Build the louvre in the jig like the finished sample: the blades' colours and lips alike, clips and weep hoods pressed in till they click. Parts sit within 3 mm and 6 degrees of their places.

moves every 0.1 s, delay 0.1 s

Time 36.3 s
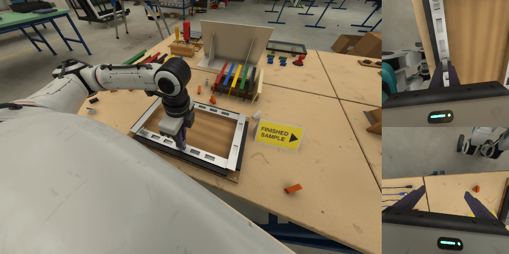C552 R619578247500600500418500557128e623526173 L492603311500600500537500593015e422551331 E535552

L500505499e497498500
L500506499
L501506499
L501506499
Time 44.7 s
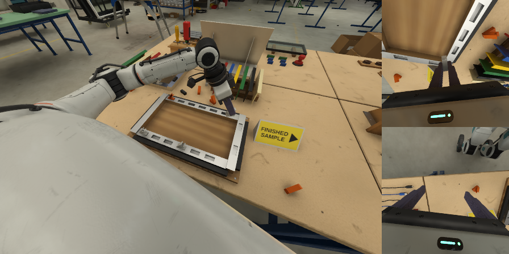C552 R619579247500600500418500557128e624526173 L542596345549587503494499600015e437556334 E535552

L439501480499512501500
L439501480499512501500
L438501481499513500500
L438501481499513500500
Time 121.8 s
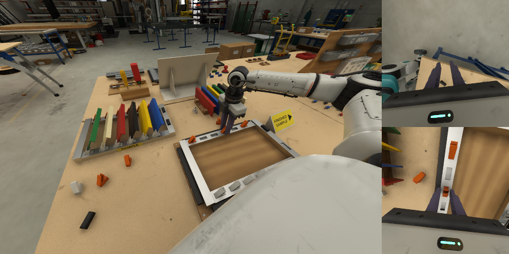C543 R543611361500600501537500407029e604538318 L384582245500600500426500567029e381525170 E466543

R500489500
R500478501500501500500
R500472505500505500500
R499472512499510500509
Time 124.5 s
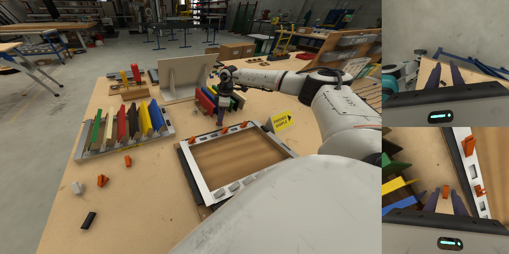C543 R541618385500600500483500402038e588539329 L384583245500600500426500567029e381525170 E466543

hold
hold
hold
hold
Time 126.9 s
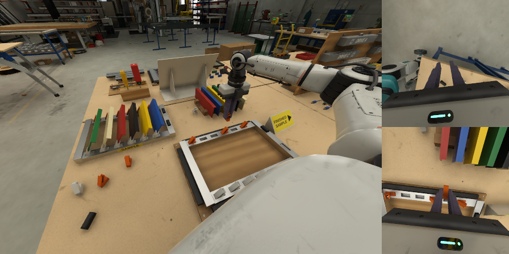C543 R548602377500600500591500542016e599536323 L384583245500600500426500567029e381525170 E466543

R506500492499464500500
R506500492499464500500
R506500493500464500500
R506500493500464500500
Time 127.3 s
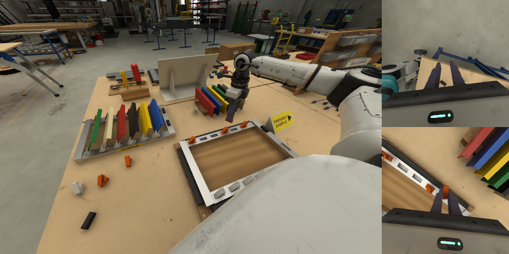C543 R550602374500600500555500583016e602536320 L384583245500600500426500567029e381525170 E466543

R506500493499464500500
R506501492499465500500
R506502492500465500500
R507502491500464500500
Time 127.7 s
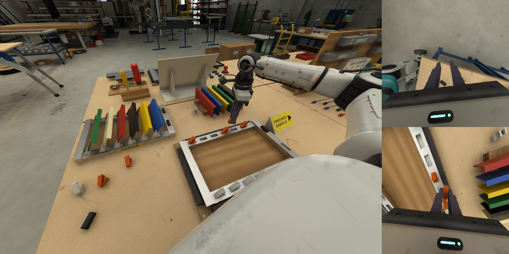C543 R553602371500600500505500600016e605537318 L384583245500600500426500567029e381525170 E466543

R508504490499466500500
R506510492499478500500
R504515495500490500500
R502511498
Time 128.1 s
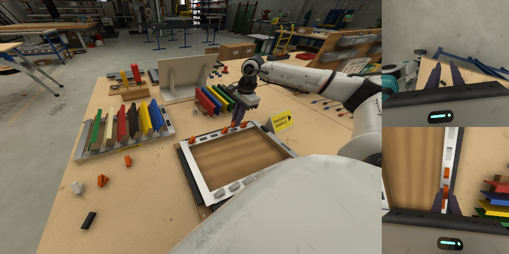C543 R556606367500600500465501593016e609538314 L384583245500600500426500567029e381525170 E466543

R501503500500499500500
R500500500
hold
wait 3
R500502500
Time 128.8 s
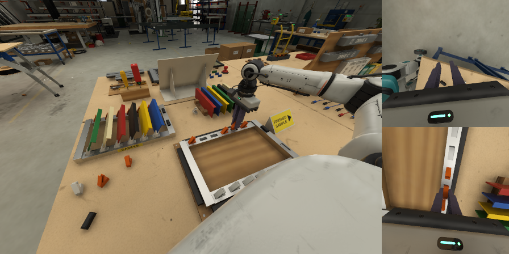C543 R556607367500600500463500593016e609538314 L384583245500600500426500567029e381525170 E466543

R500505500
R501506500
R502506501
R501506501
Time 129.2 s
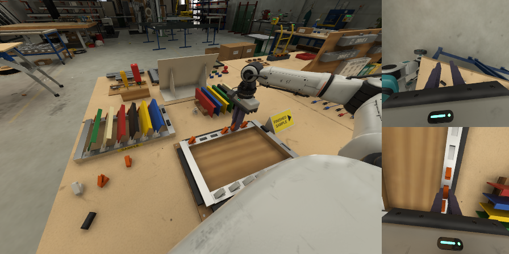C543 R557609367500600500463500593016e609538314 L384583245500600500426500567029e381525170 E466543

R500507500
R499508500
R500509500
R500509500
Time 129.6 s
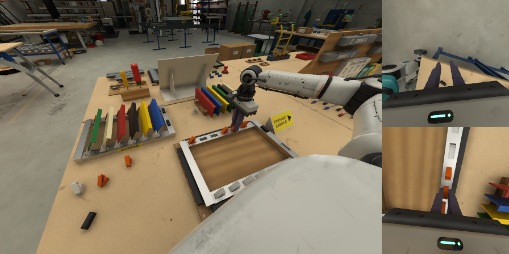C543 R557612367500600500463500593016e609539314 L384583245500600500426500567029e381525170 E466543

R500512500
hold
hold
R500506500
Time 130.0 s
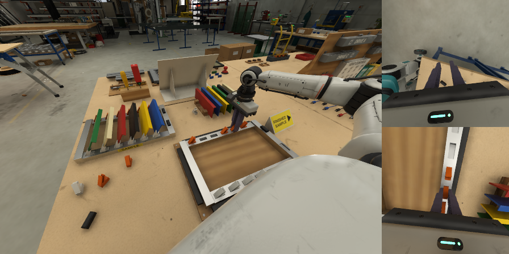C543 R557613368500600500463500593016e609539315 L384583245500600500426500567029e381525171 E466543

R500501500
R500498500
R499496500
hold
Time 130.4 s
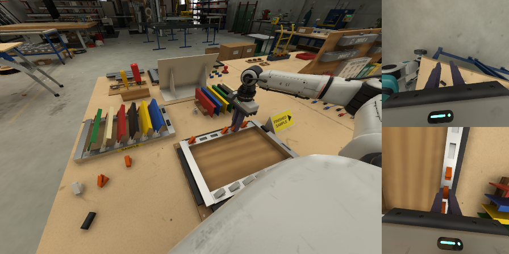C543 R557612367500600500463500593015e609539313 L384583245500600500426500567029e381525170 E466543

hold
hold
R500496500
hold
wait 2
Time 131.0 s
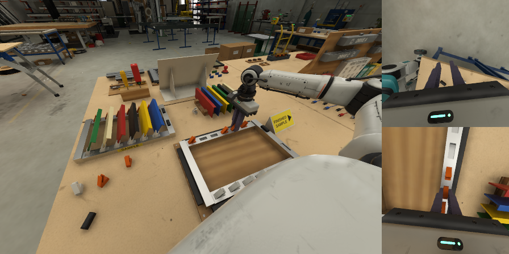C543 R557612367500600501463499593015e610539313 L384583245500600500426500567029e381525170 E466543

R500500500
R500502500499499500514
hold
hold
hold
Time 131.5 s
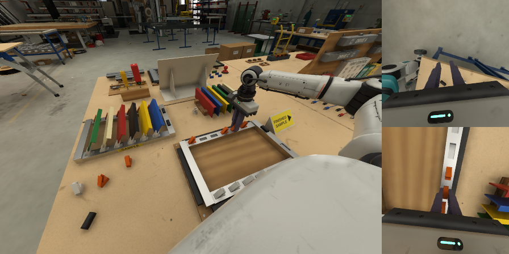C543 R557612367500600500463500593024e609539314 L384583245500600500426500567029e381525170 E466543

R500501500
hold
hold
hold
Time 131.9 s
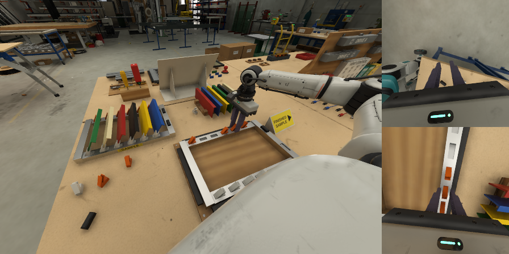C543 R556612367500600500462500593029e609539314 L384583245500600500426500567029e381525170 E466543

R500488499
R500476500500501500500
R497467503500504500500
R491464509501508501509
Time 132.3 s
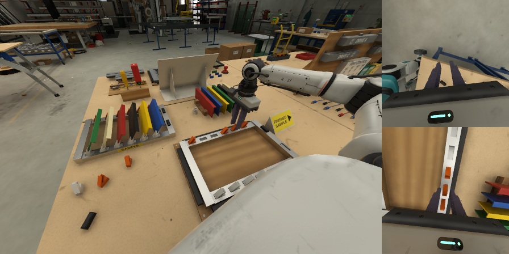C543 R556605367500600500464500593029e609538314 L384583245500600500426500567029e381525170 E466543

R477469522503518502500
R464478534504528504500
R457489540504533505500
R455496543504535506500
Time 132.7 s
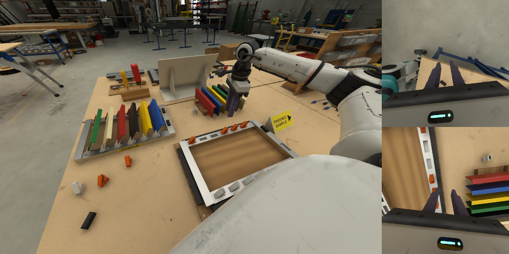C543 R545593378496600505495495600038e602537320 L384583245500600500426500567029e381525170 E466543

R454500543504535507500e459497523
R454500543504535508500e458496520
R455501544504535509500
R456504543504534509500
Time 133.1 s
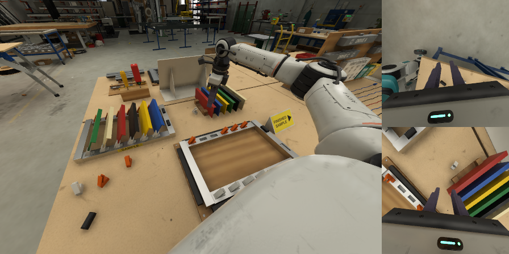C543 R525593397490599512547494588038e583535331 L384583245500600500426500567029e381525170 E466543

R460513539503530509500
R466522534502524508500
R479527522502515505500
R492525509
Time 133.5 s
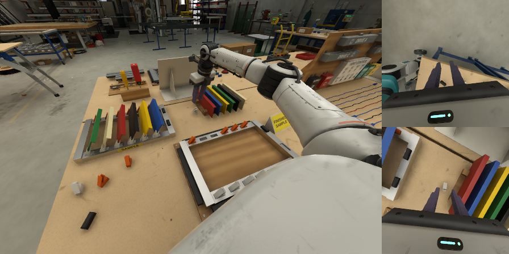C543 R508599412484597519579501562038e562537336 L384583245500600500426500567029e381525170 E466543

R500515503
R501505501501500500500
hold
hold
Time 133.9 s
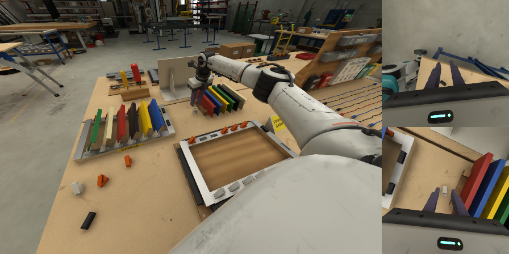C543 R507604413484597521580500560038e559541336 L384583245500600500426500567029e381525170 E466543

hold
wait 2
R500514500
R500527500500501500500
R500529500
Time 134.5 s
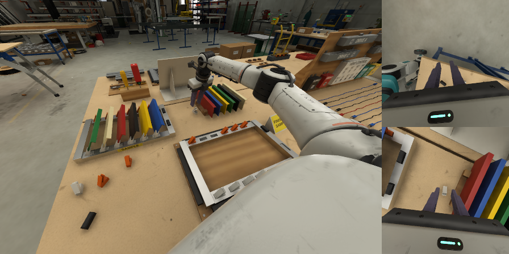C543 R508607413484597521580500560038e560542336 L384583245500600500426500567029e381525170 E466543

R500524500
R499514500
hold
hold
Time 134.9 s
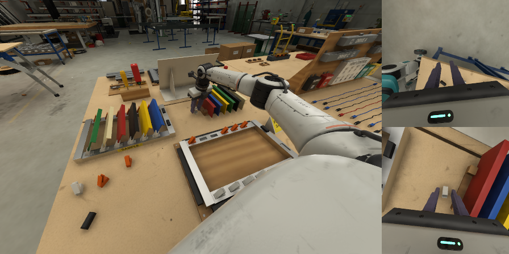C543 R508617413485597521581500559038e559546336 L384583245500600500426500567029e381525170 E466543

R500499500500500500462
hold
R500500500
hold
hold
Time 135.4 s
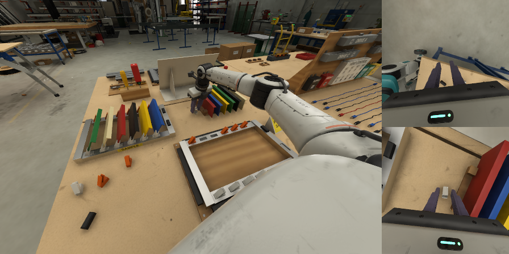C543 R507617413485597521581500559026e559546336 L384583245500600500426500567029e381525170 E466543

hold
hold
hold
R500486500
R501470498500499500500
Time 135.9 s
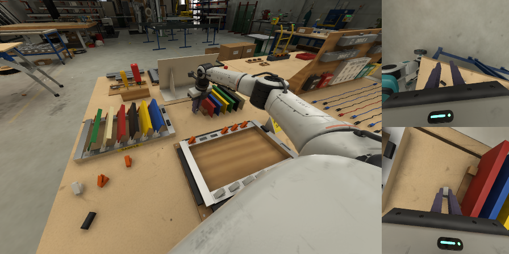C543 R507616413485597521581500559015e559546336 L384583245500600500426500567029e381525170 E466543

R506455491499495499500
R512451482499491498500
R521461469498486498500
R530477456498482498500
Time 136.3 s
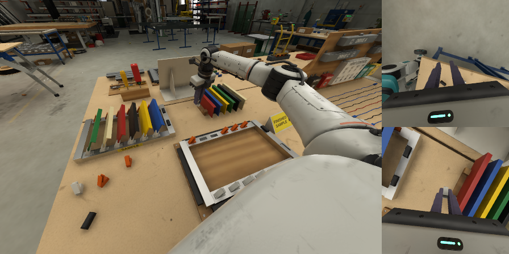C543 R511597408484597520575498566015e566539336 L384583245500600500426500567029e381525170 E466543

R536490449498480499500
R537497447497480499500
R536500446497480499500
R536501446497480499500
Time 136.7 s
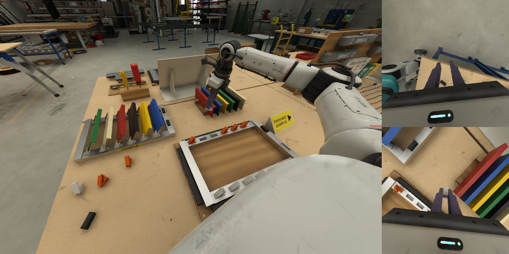C543 R526593386482597514552498585015e590538328 L384583245500600500426500567029e381525170 E466543

R537501446497479499500
R537501446497479499500
R537501446498480500500
R537501446498480500500
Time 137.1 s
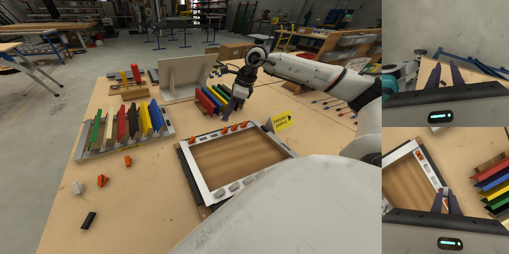C543 R542593363480598506524499597015e610537313 L384583245500600500426500567029e381525170 E466543

R537500446498480501500e532498452
R536500446498480501500e528501449
R536501446498479501500e524502446
R537501446498479501500e520502443
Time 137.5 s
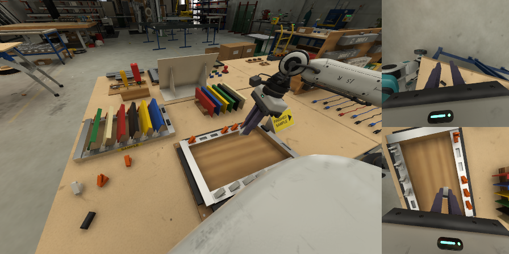C543 R558593340478597499495500600015e625536291 L384582245500600500426500567029e381525170 E466543

R537502446499481502500e516503438
R535505448499483502500e509504436
R530516455498487502500e503505443
R524527465498491501500e499505455
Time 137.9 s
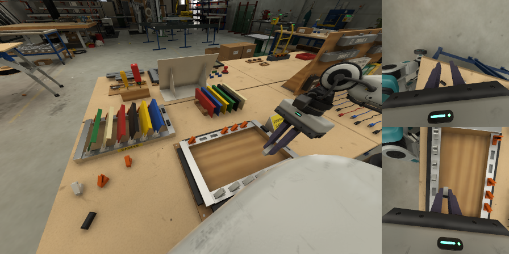C543 R573595317476597493469499595015e632538264 L384583245500600500426500567029e381525170 E466543

R514528480e498504475
R505523493
R501513499
R501504500
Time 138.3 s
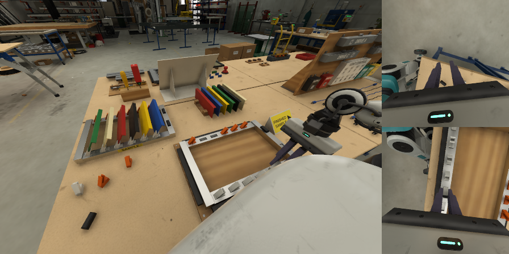C543 R578607310476596490463501593015e631540251 L384583245500600500426500567029e381525170 E466543

hold
hold
hold
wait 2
R500503500500500499500
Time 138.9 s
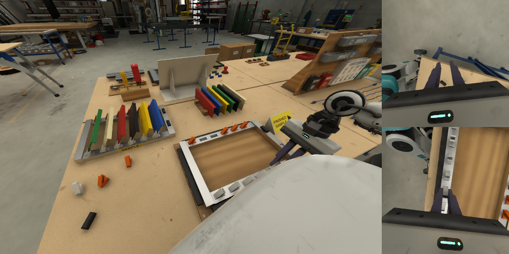C543 R579607310476597490463500593015e631540251 L384583245500600500426500567029e381525170 E466543

R500506501
R500507501500499499500
R500507500
R500506500
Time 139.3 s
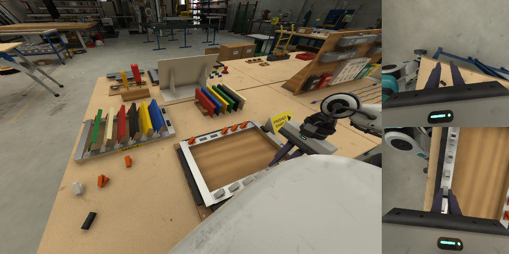C543 R579609310477597490463501593015e632540252 L384583245500600500426500567029e381525170 E466543

R500507501
R500508500
R500510500501500500500
R500510500
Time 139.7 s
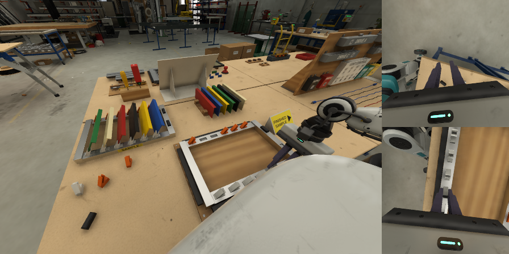C543 R579612310477597490463501593015e632540253 L384583245500600500426500567029e381526170 E466543

R500512501
R500512501
hold
R500507501
R500502501e500502500
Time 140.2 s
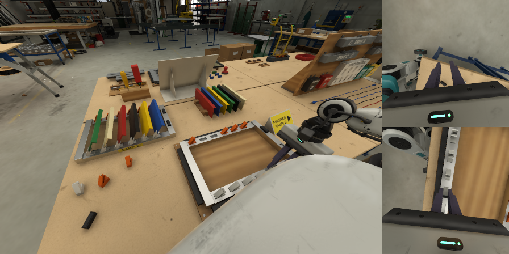C543 R579612311476597490463500593015e632540253 L384584245500600500426500567029e381526171 E466543

R500499501e500502500
R500497501e500500501
Re500500501
R500497501
